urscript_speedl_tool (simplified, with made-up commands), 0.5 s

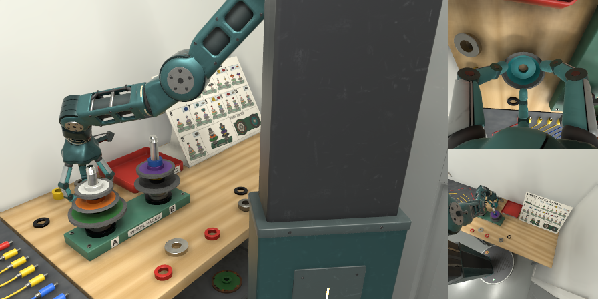R -356 498 850, 0 100 0, 44 0 -90, 65, tips 0 -39 152, 36 21 152, -36 21 152. Base. Camera 541, 0 41 91, 100 1 0

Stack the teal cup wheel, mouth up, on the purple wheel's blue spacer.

speedl(in_tool([0.003, 0.003, -0.071, -0.01, 0.01, -0.07]), a=5)
rq_move(170)
set_thumb([0.000, 0.006, -0.001])
set_index([-0.006, -0.004, -0.002])
set_middle([0.006, -0.002, -0.002])
set_base([0.000, 0.000, 0.000])
